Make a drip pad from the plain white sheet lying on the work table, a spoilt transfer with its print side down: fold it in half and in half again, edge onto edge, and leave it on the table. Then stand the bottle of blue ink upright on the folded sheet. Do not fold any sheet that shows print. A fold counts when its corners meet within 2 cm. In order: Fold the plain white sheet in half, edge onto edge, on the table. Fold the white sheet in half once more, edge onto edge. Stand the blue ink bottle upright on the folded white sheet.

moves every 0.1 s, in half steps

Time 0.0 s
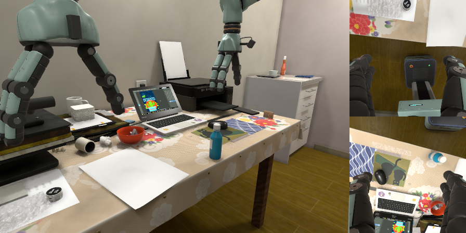C517 R553530453500600500437500423152t500408677i515590678m485590678e609439387 L457529337500600500563500577152t500592677i515409678m485409678e503433265

hold
R500496500 L500496500
R500486500e500486500 L500486500e500486500
R500470500e500470500 L500470500e500470500
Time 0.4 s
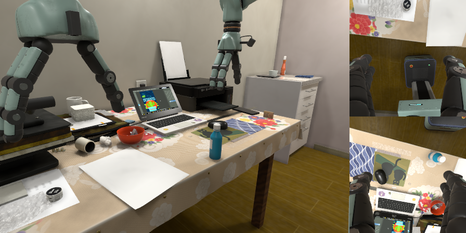C517 R553528453500600500437500423152t500408677i515590678m485590678e609438387 L457526337500600500563500577152t500592677i515409678m485409678e503433265

R500456500e500458500 L500458500e500458500
R500448500e501456498 L501450498e501456498
R500448500e501456498 L500448500e501456498
R500454500e500458500 L500454500e500458500
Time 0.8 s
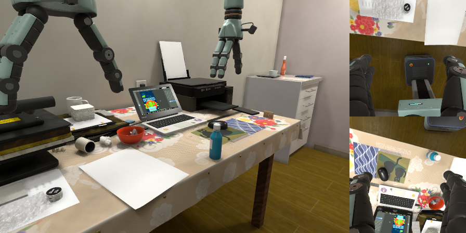C517 R553517453500600500437500423152t500408677i515590678m485590678e609429387 L457516337500600500563500577152t500592677i515409678m485409678e503423265

R500460500e500458500 L500460500e500458500
R500458500e500458500 L500458500e500458500
R501458498e500458500 L500456500e500458500
R501458498e500458500 L500458500e500458500
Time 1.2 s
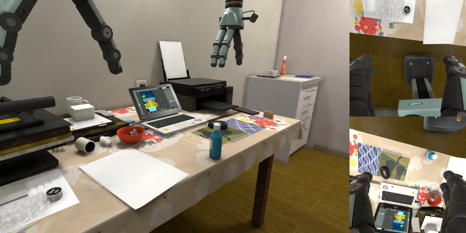C517 R553508453500600500437500423152t500408677i515590678m485590678e609420387 L457507337500600500563500577152t500592677i515409678m485409678e503415265

R500460500e500458500 L500460500e500458500
R499458502e500458500 L500458500e500458500
R500460500e500458500 L500460500e500458500
R501464498e499458502 L500466500e499458502
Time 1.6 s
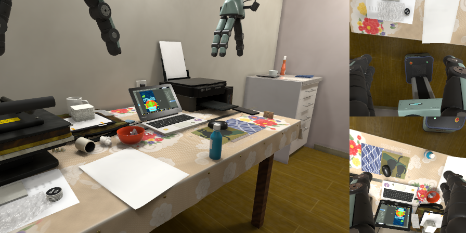C517 R553500453500600500437500423152t500408677i515590678m485590678e609411387 L457498337500600500563500577152t500592677i515409678m485409678e503406265

R500476500e499466502 L501476498e498466503
hold
hold
hold
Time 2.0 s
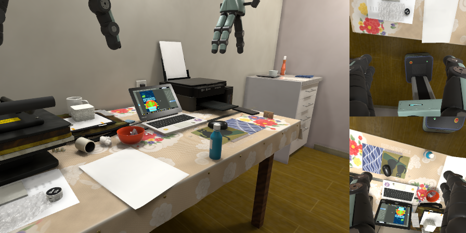C517 R553498453500600500437500423152t500408677i515590678m485590678e608407388 L457497337500600500563500577152t500592677i515409678m485409678e503401265

hold
L500498500
hold
R494504494500504500500t500504500i500497500m500497500
R483512486500510500500t500507500i500493500m500493500
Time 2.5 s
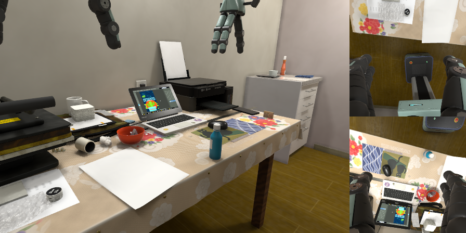C517 R553498453500600500436500423152t500408677i515590678m485590678e608407387 L457496337500600500563500577152t500592677i515409678m485409678e503401265

R465524473500520500500t500510500i500490500m500490500
R448538459500532500500t500510500i500490500m500490500
R435548450500540500500t500509500i500490500m500490500
R429554444500544500500t500507499i500490499m500490499
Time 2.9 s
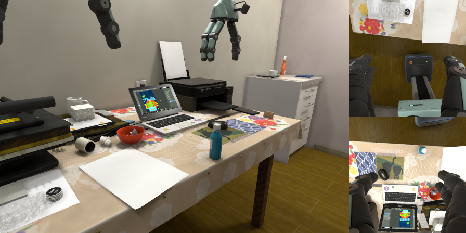C517 R542506445500600500421500439131t500422677i515576679m485576679e603408387 L457496337500600500563500577152t500592677i515409678m485409678e503401265

R427556443500546500500t500506499i500490499m500490499
R426556442500546500500t500506500i500490500m500490500
R426556442500546500500t500507500i500490500m500490500
R424556441502546501500t500508500i500489500m500489500
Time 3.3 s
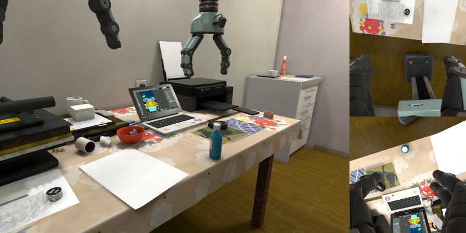C517 R527518433501600500405501468111t500430677i515563678m485563678e591411386 L457496337500600500563500577152t500592677i515409678m485409678e503401265

R426556442501546503500t500508500i500489500m500489500
R426554442501546503500t500508500i500495500m500495500
R426554442500546500500t500508500i500495500m500495500
R426556442500546500500t500509500i500496500m500496500
